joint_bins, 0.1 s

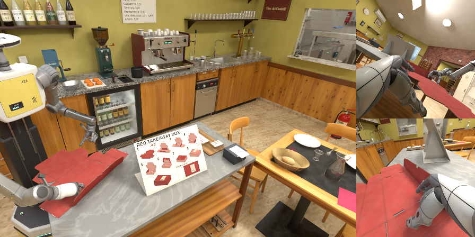R joints 74 45 -128 75 28 36 94, 603 -143 829, -47 44 -77, 71 70 -3, 53, tips 11 3 134, 17 98 135, 6 47 80, -11 43 71. L joints -33 15 7 108 126 -55 -47, 320 208 821, 28 -94 -19, -89 -18 -42, 73, tips 9 11 133, 16 -111 135, 7 -47 80, -11 -44 71. Torso joints 794. Base. Camera 1434 -615 1723, -36 79 -49, 90 43 3

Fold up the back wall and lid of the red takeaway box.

126 126 128 124 129 130 128 131 128 128 128 128 128 128 128 128 128 128 128 128 131 128 125 108 138 118 113 180 128 128 128 128 128 128 128 128 128 128 128 128 128 128 128 128
